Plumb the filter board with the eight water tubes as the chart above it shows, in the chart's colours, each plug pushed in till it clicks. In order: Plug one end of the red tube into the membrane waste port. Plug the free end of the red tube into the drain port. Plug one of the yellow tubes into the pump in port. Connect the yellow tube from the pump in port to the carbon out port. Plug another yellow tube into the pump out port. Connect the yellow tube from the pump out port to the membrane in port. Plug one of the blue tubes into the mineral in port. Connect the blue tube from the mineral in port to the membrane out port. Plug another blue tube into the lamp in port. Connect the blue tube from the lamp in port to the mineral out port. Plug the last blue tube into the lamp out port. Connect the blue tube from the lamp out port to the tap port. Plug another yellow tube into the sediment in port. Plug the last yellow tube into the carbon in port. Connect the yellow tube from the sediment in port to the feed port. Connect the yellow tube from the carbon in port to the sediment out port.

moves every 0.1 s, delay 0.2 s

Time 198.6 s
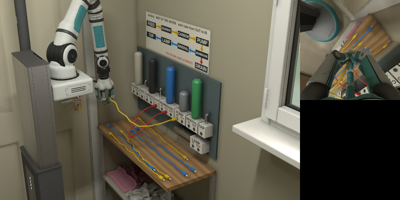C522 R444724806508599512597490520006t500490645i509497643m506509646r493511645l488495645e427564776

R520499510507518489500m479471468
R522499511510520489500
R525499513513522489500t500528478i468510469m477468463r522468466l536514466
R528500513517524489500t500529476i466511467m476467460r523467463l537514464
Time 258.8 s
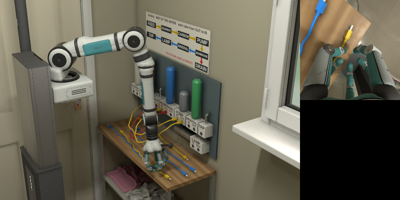C522 R511776706511597479402507483041t500472646i527491646m517523647r483523647l473491647e487614721

R500511496
R500507499
R502504501
R504501503
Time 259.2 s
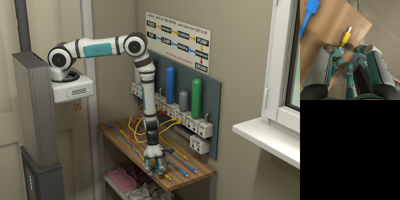C522 R511781704511597479402507483041t500472646i527491646m517523647r483523647l473491647e488619719

R508500505
R511500507
R511500508
R511500507
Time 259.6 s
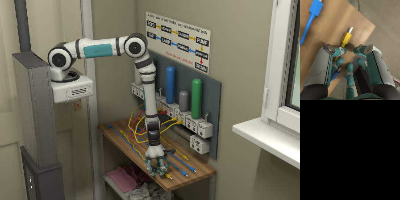C522 R515782706511597479402507483040t500472646i527491646m517523647r484523646l474492646e488621721

R510499506r498500501l498499501
R508499505
R503497503
R498493502
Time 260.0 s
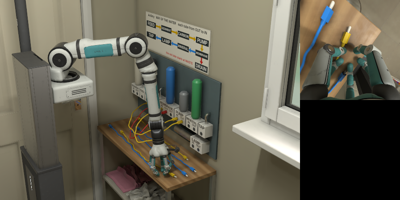C522 R519782708511597479402507483040t500472646i527491646m517523647r484523646l474492646e488622722

R494486503
R490482505
R482485513503500501500r501500500l501500500
R477491521505500502500
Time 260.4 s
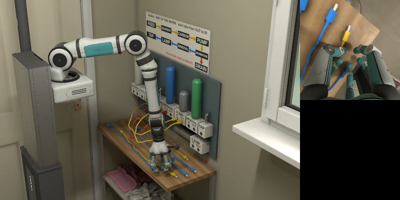C522 R518778709511597479402507483041t500472646i527491646m517523647r483523647l473491647e488619724

R477497522505500503500
R479500519505500503500
R486501513504500502500
R491501507
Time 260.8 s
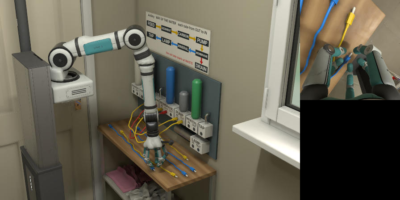C522 R510775718508599485402505483040t500472646i527491646m517523647r484523647l474491647e487613727

R495500504501500501500
R497499502
hold
R498500500
